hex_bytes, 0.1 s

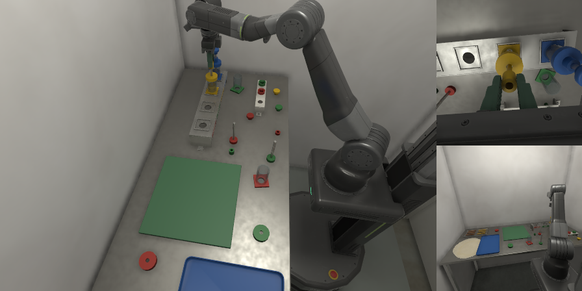R -42 599 923, 0 100 0, 17 0 99, 21. Base. Camera 824, -2 78 62, 100 2 0

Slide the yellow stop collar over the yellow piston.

7FE7FF889800800800FFF800800800
